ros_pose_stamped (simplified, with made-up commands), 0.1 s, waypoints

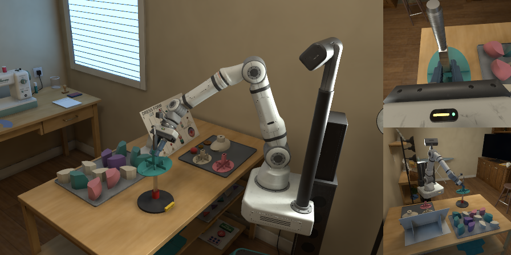R 560 231 265, 21 67 -71, 96 -29 1, 16. Base. Camera 46 1396 977, 26 -87 -42, -95 -30 4
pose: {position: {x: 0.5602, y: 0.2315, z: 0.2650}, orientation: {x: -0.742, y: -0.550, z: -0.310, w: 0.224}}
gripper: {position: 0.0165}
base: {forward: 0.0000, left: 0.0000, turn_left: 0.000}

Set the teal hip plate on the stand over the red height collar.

pose: {position: {x: 0.5603, y: 0.2315, z: 0.2367}, orientation: {x: -0.744, y: -0.551, z: -0.305, w: 0.223}}
gripper: {position: 0.0105}
